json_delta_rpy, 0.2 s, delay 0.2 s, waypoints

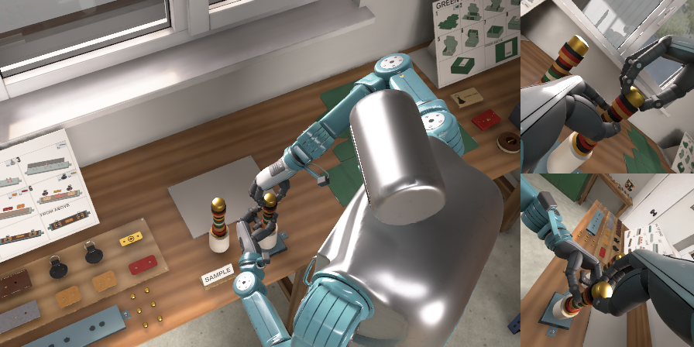R 353 -113 230, 0 -1 -100, 70 72 0, 26, tips 15 25 124, 24 66 125, 6 66 125. L 351 -109 171, -13 -99 -4, -99 13 0, 12, tips 15 -29 124, 15 -66 125, 6 -45 63. Base. Camera -52 675 1558, 29 -51 -81, -84 -54 4

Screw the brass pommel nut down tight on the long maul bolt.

{"right": {"position": {"x": 0.6, "y": -0.4, "z": -0.2}, "rotation": {"roll": 0.0, "pitch": 0.0, "yaw": 8.5}, "grip": 0.30, "thumb": {"thumb_x": 0.0, "thumb_y": -0.3, "thumb_z": -0.2}, "index": {"index_x": 0.0, "index_y": 2.0, "index_z": 0.0}, "middle": {"middle_x": 0.0, "middle_y": 2.0, "middle_z": 0.0}}, "left": {"position": {"x": 0.3, "y": 0.2, "z": -0.3}, "grip": 0.00, "thumb": {"thumb_x": 0.4, "thumb_y": -16.3, "thumb_z": -5.0}, "index": {"index_x": 2.9, "index_y": 17.7, "index_z": -5.8}, "middle": {"middle_x": 0.0, "middle_y": 1.0, "middle_z": 1.2}}, "base": {"forward": 0.2, "left": 0.3, "turn_left": 0.0}}
